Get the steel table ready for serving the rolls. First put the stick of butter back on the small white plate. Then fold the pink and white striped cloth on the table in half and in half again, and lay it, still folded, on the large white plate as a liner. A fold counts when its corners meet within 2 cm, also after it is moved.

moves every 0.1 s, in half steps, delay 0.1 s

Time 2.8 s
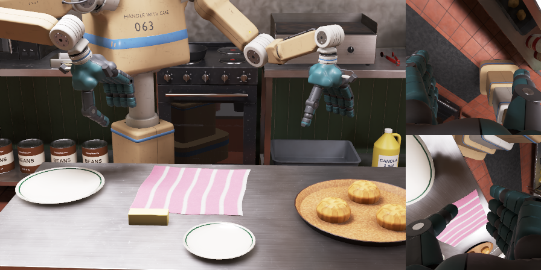C520 R433620643538587531546454576060t500455680i543541684m514541684r486541684l457541684e331553661 L602646705501600500425501434156t500597680i543407683m514407683r486407683l457407683e550603770

R560452518514492446500
R563442508510496443500
R560434494507500440500
R560424477503508435500
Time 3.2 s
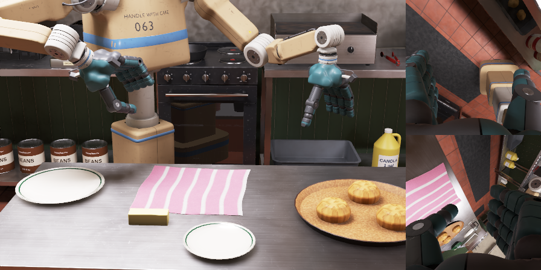C520 R449610644567562541518433572060t500455680i543541684m514541684r486541684l457541684e331560662 L602646705501600500425501434156t500597680i543407683m514407683r486407683l457407683e550603770

R561412458502518433500
R560398432505530434500
R554390411506542438500
R545388398511550444500
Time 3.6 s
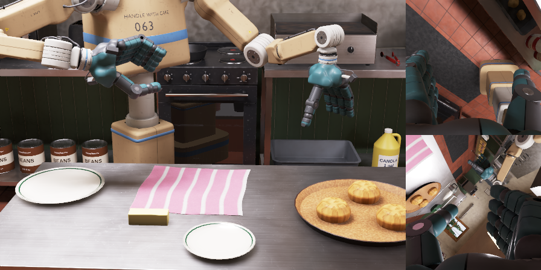C520 R464590631593522528496428569060t500455680i543541684m514541684r486541684l457541684e333569663 L602646705501600500425501434156t500597680i543407683m514407683r486407683l457407683e550603770

R532392392518552451500
R518398389522550457500
R502406388528550460500
R487420387533550462500
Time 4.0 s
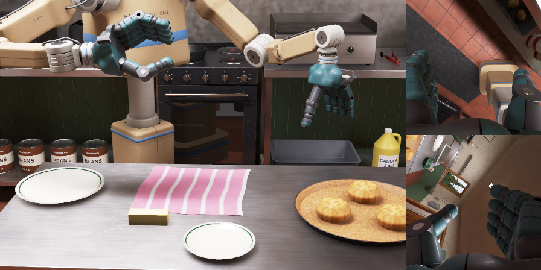C520 R472568605599489492496420560060t500455680i543541684m514541684r486541684l457541684e337578662 L602646705501600500425501434156t500597680i543407683m514407683r486407683l457407683e550603770

R472438391537546467500
R462454399539542474500
R459490402548552480500
R460508410553548476500
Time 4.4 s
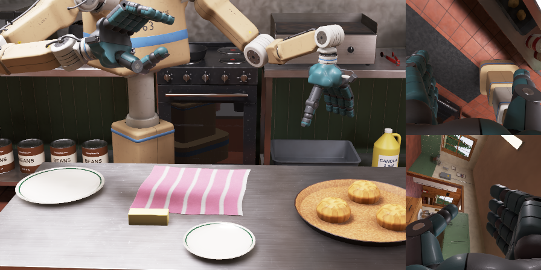C520 R470558577586479454495406535060t500455680i543541684m514541684r486541684l457541684e344583659 L602646705501600500425501434156t500597680i543407683m514407683r486407683l457407683e550603770

R456504425543544471500
R462524433543540479500
R475548445552532485500 L498498505
R489562459554526490500
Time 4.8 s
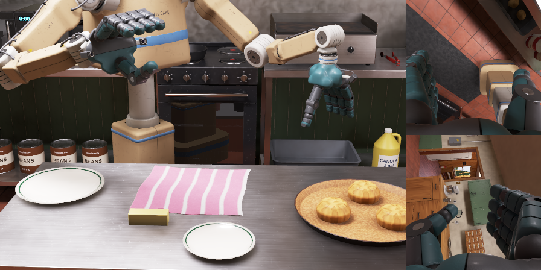C520 R464563558564488424485401502060t500455680i543541684m514541684r486541684l457541684e353591657 L602646705501600500425501434156t500597680i543407683m514407683r486407683l457407683e550603771

R501564474555524492500
R512560487553520493500
R524550495552516495500
R532540501551512498500
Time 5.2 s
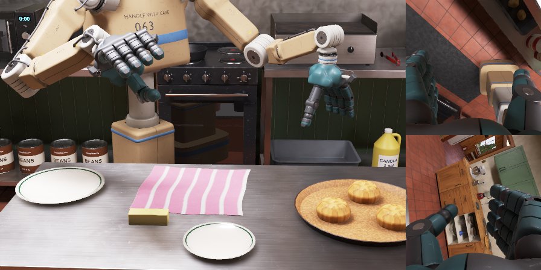C520 R466579552550519416477409466060t500455680i543541684m514541684r486541684l457541684e365597654 L602646706501600500425501434156t500597680i543407683m514407683r486407683l457407683e550603771

R542530510549508499500
R548526520548504501500
R550522530547498506500
R543522535545496511500 L498498505
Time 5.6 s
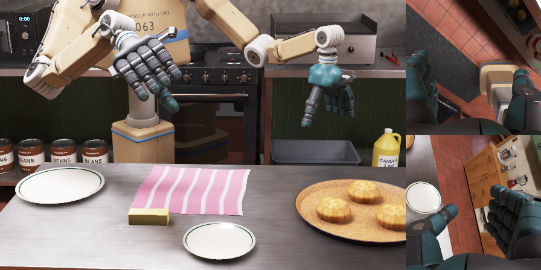C520 R476587555547549426474427436060t500455680i543541684m514541684r486541684l457541684e383596648 L602646705501600500425501434156t500597680i543407683m514407683r486407683l457407683e550603771

R525520531544496515500
R500520522541496519500
R473518508538498520500
R456516502535500519500
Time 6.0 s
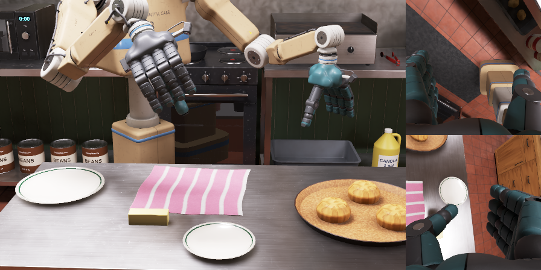C520 R481593561541575448484449415060t500455680i543541683m514541683r486541683l457541683e396589642 L602646706501600500425501434156t500597680i543407683m514407683r486407683l457407683e550603771

R449510502530502518500
R453504505527502515500
R456498508526502512500
R461496510523500510500
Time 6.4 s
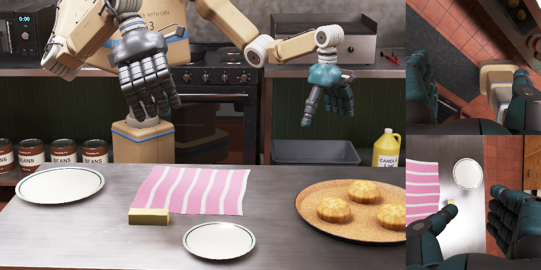C520 R471595561530589467489469406060t500455680i543541683m514541683r486541683l457541683e399580637 L602646706501600500425501434156t500597680i543407683m514407683r486407683l457407683e550603771

R464494513520500507500
R471492513517500506500
R475490514515500505500
R480490514512500504500
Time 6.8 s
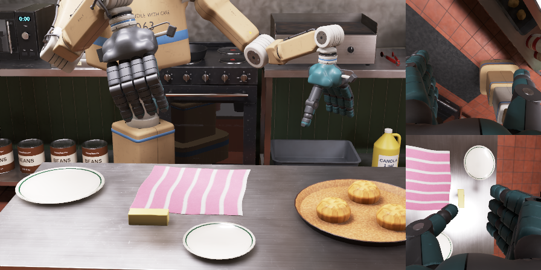C520 R464595564525595482492483402060t500455680i543541683m514541683r486541683l457541683e400573635 L602646705501600500425501434156t500597680i543407683m514407683r486407683l457407683e550603771

R483492511510500503500
R488494509
R492494507502502499500
R496496506502502499500
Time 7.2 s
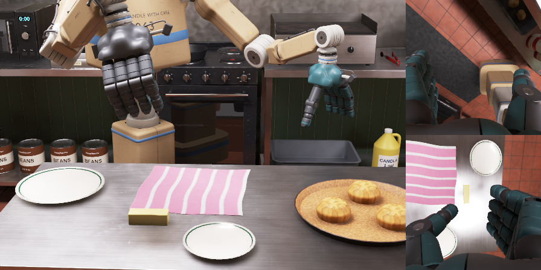C520 R461594565523596488492489401060t500455680i543541683m514541683r486541683l457541683e400570634 L602646705501600500425501434156t500597680i543407683m514407683r486407683l457407683e550603771

hold
hold
hold
hold
R497500503 L500504504
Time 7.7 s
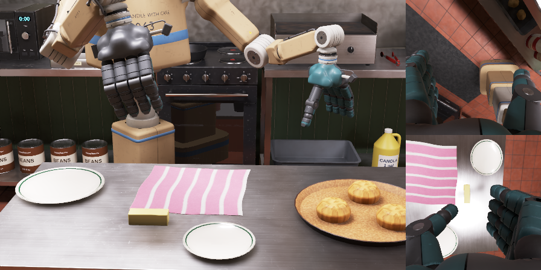C520 R461594565523597489492490401060t500455680i543541683m514541683r486541683l457541683e400570634 L602646705501600500425501434156t500597680i543407683m514407683r486407683l457407683e550603771

R497510503e540504498 L500512504e506494470
R498524505e542516497 L498524505e506508470
R498534505e540526498 L499534503e506516470
R500540504e540532498 L501542502e504520471
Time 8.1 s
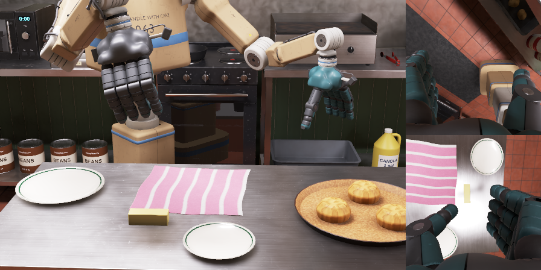C520 R461597566523597489492490401060t500455680i543541683m514541683r486541683l457541683e400573634 L602649706501600500425501434156t500597680i543407683m514407683r486407683l457407683e550606771

R498548505e538538498 L500552504e502526471
R498550505e538538498 L498552505e503526473
R497542503e538534498 L498544505e505524473
R497536503e540530498 L500538504e506522472
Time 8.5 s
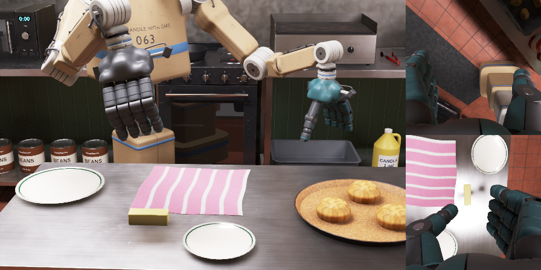C520 R461608566523597489492490401060t500455680i543541683m514541683r486541683l457541683e400584634 L602660705501600500425501434156t500597680i543407683m514407683r486407683l457407683e550616771

R498536505e540532498 L500540504e506522472
R500538504e540532498 L499540503e506522472
R500540504e540534498 L499542503e505522473
R500538504e540532498 L499538503e506522472
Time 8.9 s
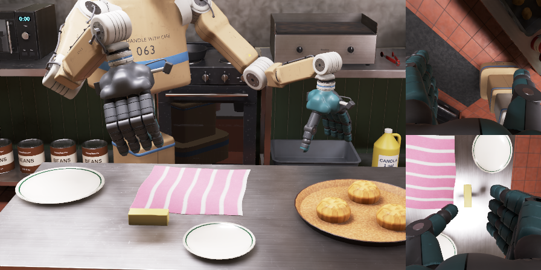C520 R461617566523597489492490401060t500455680i543541683m514541683r486541683l457541683e400593634 L602670706501600500425501434156t500597680i543407683m514407683r486407683l457407683e550625771

R498536505e539532496 L500538504e507522474
R497536503e537532497 L500538504e507524474
R497540503e537534497 L500542504e505526474
R498542505e537536497 L499544503e505526473
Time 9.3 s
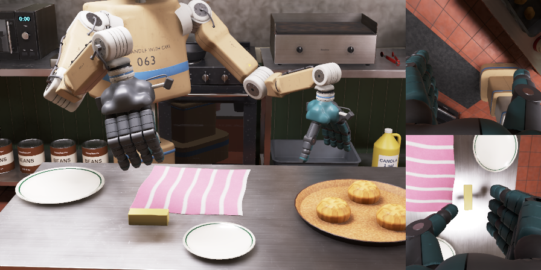C520 R461626565523597489492490401060t500455680i543541683m514541683r486541683l457541683e400602633 L602679706501600500425501434156t500597680i543407683m514407683r486407683l457407683e550635771

R498540505e537536497 L499542503e505526474
R500540504e537536497 L499540503e505526474
R500536504e537534497 L500538504e505526474
R497534503e537532495 L500536504e506526476
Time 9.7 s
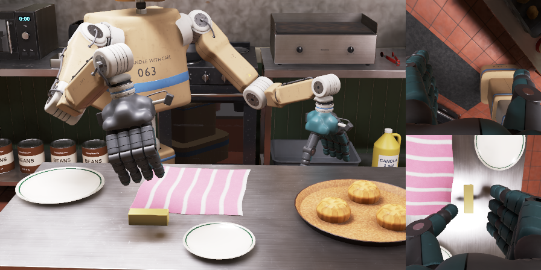C520 R461636566523597489492490401060t500455680i543541683m514541683r486541683l457541683e400612633 L602688705501600500425501434156t500597680i543407683m514407683r486407683l457407683e550645771

R497530503e537530495 L500532504e508524476
R498522505e538524494 L499524503e508518476
R498508505e537510497 L499512503e507504474
hold
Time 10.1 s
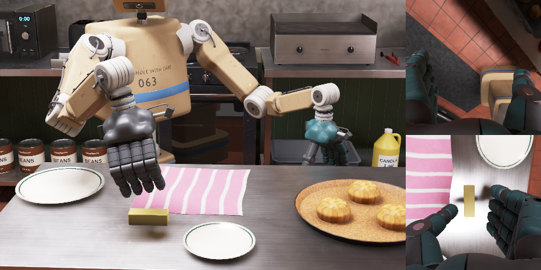C520 R461643566523597489492490401060t500455680i543541683m514541683r486541683l457541683e400620632 L602696705501600500425501434156t500597680i543407683m514407683r486407683l457407683e551653771

hold
hold
hold
R499500503
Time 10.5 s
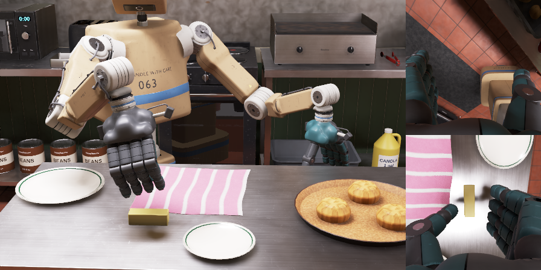C520 R461643566523597488492490401060t500455680i543541683m514541683r486541683l457541683e400620632 L602696706501600500425501434156t500597680i543407683m514407683r486407683l457407683e551654771

R497510503499500503500t500505500i500495500m500495500r500495500l500495500
R496530506500500504500
R497550510500500506500t500505500i500495500m500495500r500495500l500495500
R497558508500500506500t500505500i500496500m500496500r500496500l500496500
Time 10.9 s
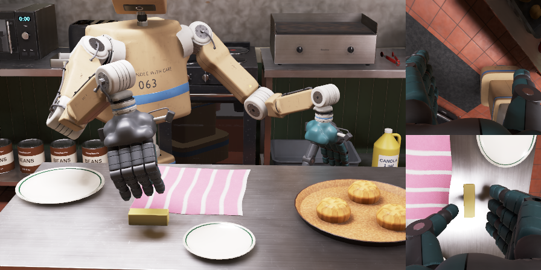C520 R460647566521597489492490401056t500457681i543539684m514539684r486539684l457539684e400622633 L602696706501600500425501434156t500597680i543407683m514407683r486407683l457407683e551654771

R498558507500500506500t500505499i500498500m500498500r500498500l500498500
R498560505t500502500
R498554505t500505499i500498500m500498500r500498500l500498500 L500498504
R497544503t500511498i500495499m500495499r500495499l500495499
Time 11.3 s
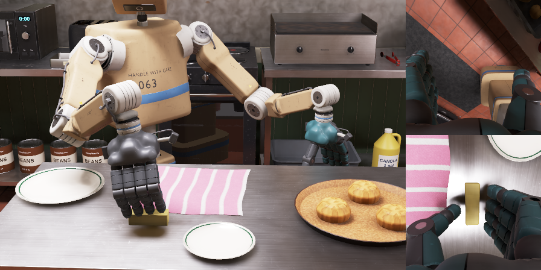C520 R460660566517598489493490401048t500461680i543536684m514536684r486536684l457536684e401629635 L602696705501600500425501434156t500597680i543407683m514407683r486407683l457407683e551654771

R500528504t500502500i500499500m500499500r500499500l500499500
R500510504t500499500
R498502505498502501500
Rt500495501
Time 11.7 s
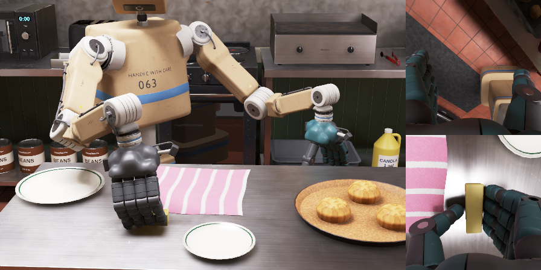C520 R460667567517598489493490401041t500467679i543533683m514533683r486533683l457533683e400633637 L602696706501600500425501434156t500597680i543407683m514407683r486407683l457407683e551654771

Rt500494501
R497504503t500493502
R497508503t500493502
R498508505t500492502
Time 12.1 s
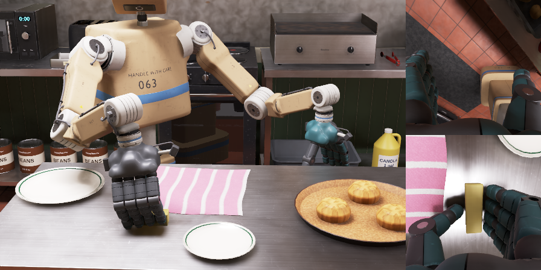C520 R460667566516598489493490401042t500466679i543534683m514534683r486534683l457534683e401633637 L602696706501600500425501434156t500597680i543407683m514407683r486407683l457407683e551654771

Rt500492502
Rt500491502
hold
Rt500490502
R498506507t500501502i500495500m500495500r500495500l500495500
R498500507t500503501
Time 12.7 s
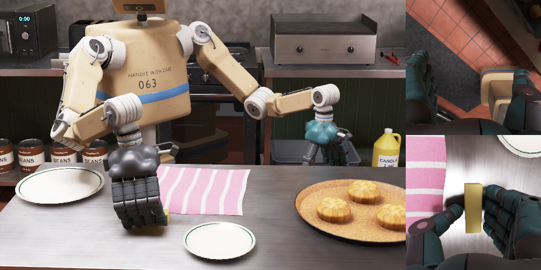C520 R460667566516598489493490401043t500465680i543534683m514534683r486534683l457534683e401632637 L602696706501600500425501434156t500597680i543407683m514407683r486407683l457407683e551654770

R498496507i500495500m500495500r500495500l500495500
Rt500504500i500495500m500495500r500495500l500495500
Rt500505500i500495500m500495500r500495500l500495500
Rt500501500i500499500m500499500r500499500l500499500
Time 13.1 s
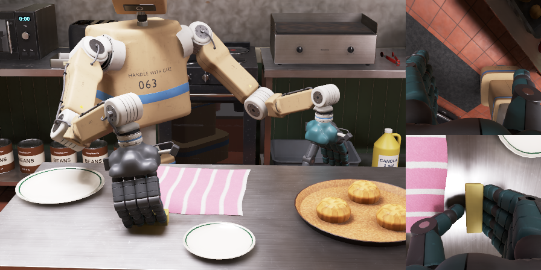C520 R460667567516598489493490401034t500468680i543528683m514528683r486528683l457528683e401633637 L602696706501600500425501434156t500597680i543407683m514407683r486407683l457407683e551654770

Rt500504500i500499500m500499500r500499500l500499500
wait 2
Ri500498500m500498500r500498500l500498500
Rt500503499
R498496505
R496496506
hold
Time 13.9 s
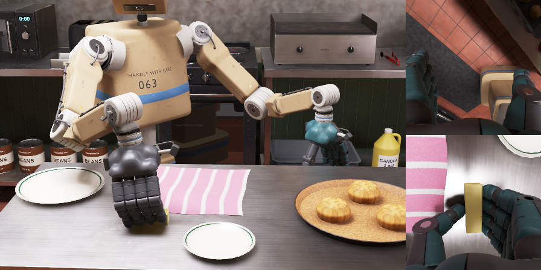C520 R460666567516598489493490401030t500470680i543527684m514527684r486527684l457527684e400633637 L602696706501600500425501434156t500597680i543407683m514407683r486407683l457407683e551654771

hold
hold
R503476501499500498500t500503499
R509456496i500498499m500498499r500498499l500498499
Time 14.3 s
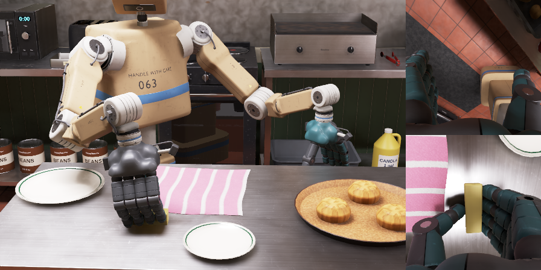C520 R460666567516598489493490401030t500470680i543527684m514527684r486527684l457527684e400633637 L602696706501600500425501434156t500597680i543407683m514407683r486407683l457407683e551654771

R522438490494502496500t500504499
R534434483492502495500
R554448469488502492500
R572468458485504489500t500505499i500498500m500498500r500498500l500498500
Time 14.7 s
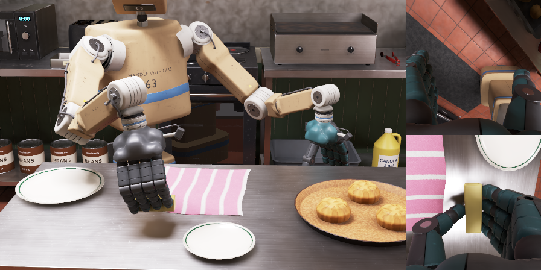C520 R466654563519597484492486401030t500471680i543526683m514526683r486526683l457526683e405627634 L602696706501600500425501434156t500597680i543407683m514407683r486407683l457407683e551654771

R579486453483506489500
R579494455482506487500t500506498
R576498458482504487500i500497499m500497499r500497499l500497499
R569498461481504490500
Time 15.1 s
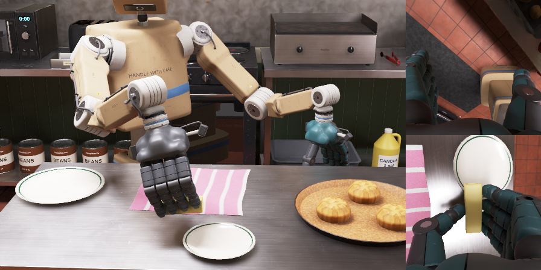C520 R484652551526593474487477404029t500471680i543526684m514526684r486526684l457526684e419621634 L602696705501600500425501434156t500597680i543407683m514407683r486407683l457407683e551654771

R557498470484504491500
R542498482488504492500t500505499
R521496494
hold
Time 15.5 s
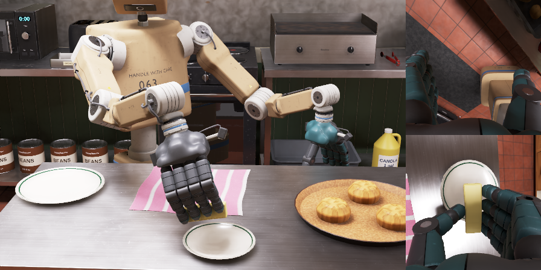C520 R496652544530589466484469406028t500471680i543525683m514525683r486525683l457525683e429616635 L602696706501600500425501434156t500597680i543407683m514407683r486407683l457407683e551654771

R495496508497500497500
R497494508
hold
hold
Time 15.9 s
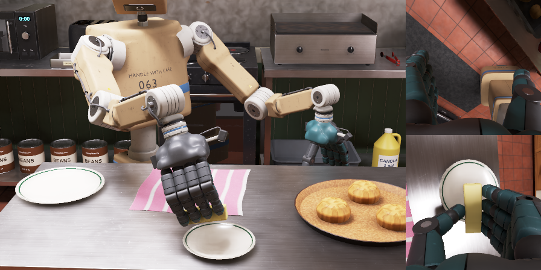C520 R495654544530589465483469406028t500471680i543525683m514525683r486525683l457525683e428617636 L602696706501600500425501434156t500597680i543407683m514407683r486407683l457407683e551654771

R514496503494500496500
R527504498492502495500
R530510499492502495500
R523512500494500496500
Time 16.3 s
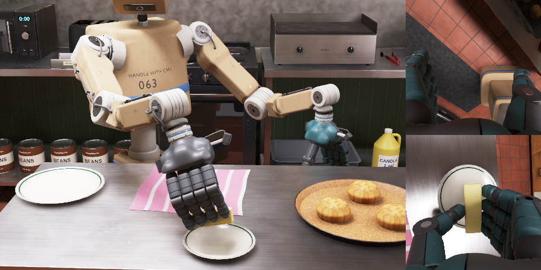C520 R499656542532587462482467407028t500471680i543525683m514525683r486525683l457525683e430617636 L602696706501600500425501434156t500597680i543407683m514407683r486407683l457407683e551654771

R514514503494500496500
R508504505
R503494507
hold
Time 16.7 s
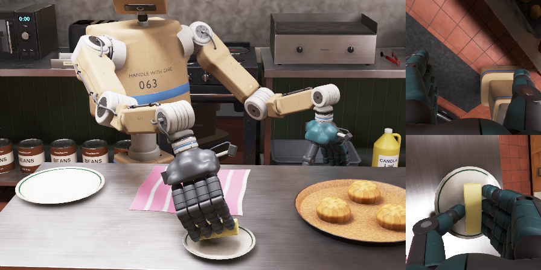C520 R501663541532587462481466408028t500471680i543525683m514525683r486525683l457525683e433618638 L602696706501600500425501434156t500597680i543407683m514407683r486407683l457407683e551654771

hold
hold
hold
R510466509t500502499i500501500m500501500r500501500l500501500
Rt500496500i500505500m500505500r500505500l500505500
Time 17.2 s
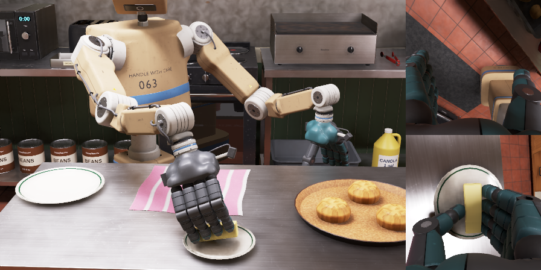C520 R501663541531587462481466408028t500471680i543525683m514525683r486525683l457525683e433618638 L602696706501600500425501434156t500597680i543407683m514407683r486407683l457407683e551654771

R508466510t500493500i500507500m500507500r500507500l500507500
Rt500492500i500507500m500507500r500507500l500507500
Ri500504500
Rm500502500r500502500l500502500
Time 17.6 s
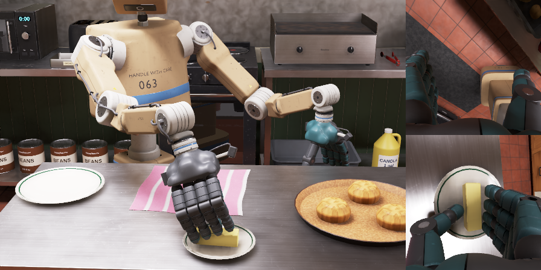C520 R501663541531587462481466408040t500466680i543532683m514532683r486532683l457532683e433618638 L602696706501600500425501434156t500597680i543407683m514407683r486407683l457407683e551654771

hold
hold
R508468510
R508468510494496496500
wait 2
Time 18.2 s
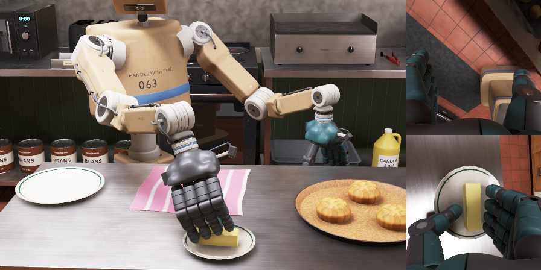C520 R502663541532587462481467408044t500463680i543533683m514533683r486533683l457533683e434617638 L602696706501600500425501434156t500597680i543407683m514407683r486407683l457407683e551654771

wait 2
R508468510
R510464509
R511462511
hold
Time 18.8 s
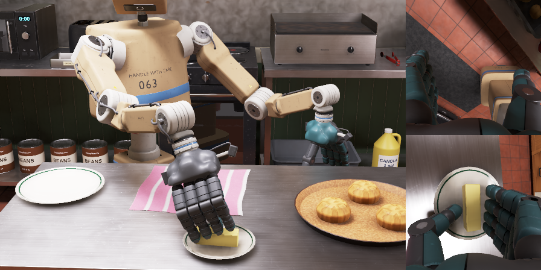C520 R502662541532587462481467408044t500463680i543533683m514533683r486533683l457533683e434616637 L602696706501600500425501434156t500597680i543407683m514407683r486407683l457407683e551654771

R508468510
R508468510492498495500
hold
R506468511 L499496503
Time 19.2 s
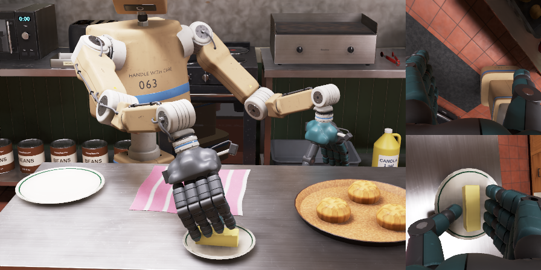C520 R502662541532587461481466408044t500463680i543533683m514533683r486533683l457533683e434617638 L602696706501600500425501434156t500597680i543407683m514407683r486407683l457407683e551654771

R509456507e535438502 L499488503e503474475
R507448508e536428504 L499478503e501464474
R508436510e534420504 L499470503e501454474
R509428512e534414504 L497464503e501446474
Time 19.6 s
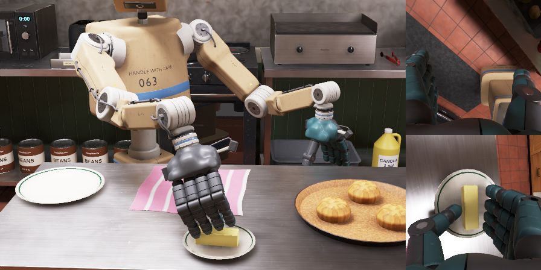C520 R502659541532587462481466408044t500463680i543533683m514533683r486533683l457533683e434615638 L602693706501600500425501434156t500597680i543407683m514407683r486407683l457407683e551652771

R512418510492496495500e534406506 L497456503e503440473
R512410510e536402504 L499450503e505438473
R513412512492496495500e534406504 L499452503e505440473
R511418511e534408504 L499458503e503442473
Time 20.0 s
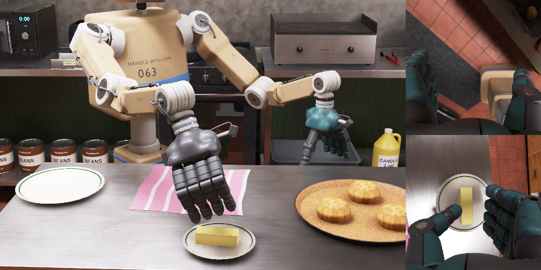C520 R502648541532587462481466408044t500463680i543533683m514533683r486533683l457533683e434605638 L602683706501600500425501434156t500597680i543407683m514407683r486407683l457407683e551643771

R511422511e534408506 L499462503e503442473
R511424511e534410506 L499464503e501442474
R511422513e533412507 L499462503e503442473
R509420514e532414505 L497462503e503444473
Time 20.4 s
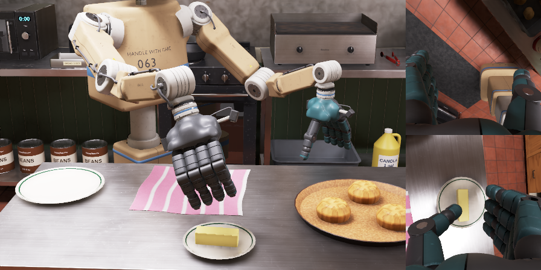C520 R502640541532587462481466408044t500463680i543533683m514533683r486533683l457533683e435595638 L602675706501600500425501434156t500597680i543407683m514407683r486407683l457407683e551634771

R511418513491496493500e532414505 L497462503e503444473
R511416513e532412505 L499462503e503442473
R513412512489496493500e532410505 L499462503e502440471
R513410512e534410506 L499462503e502440471
